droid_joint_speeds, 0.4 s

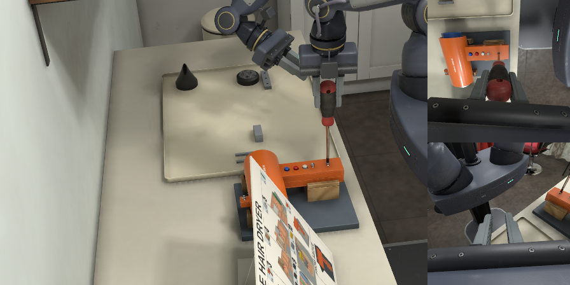R joints -1 47 -14 87 21 101 27, 370 -149 938, -72 54 -44, 60 80 0, 22. L joints -24 15 5 109 -20 68 121, 367 102 1014, 0 0 -100, -99 13 0, 31. Torso joints 484. Base. Camera 617 1322 1810, -1 -81 -58, -99 7 -9

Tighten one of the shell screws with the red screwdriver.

[0.00, 0.00, 0.00, 0.00, 0.00, 0.00, 0.00, 0.80, 0.20, 0.02, 0.24, -0.01, -0.07, 0.04, -1.92, 1.00, 0.000, 0.000, 0.000, 0.000]
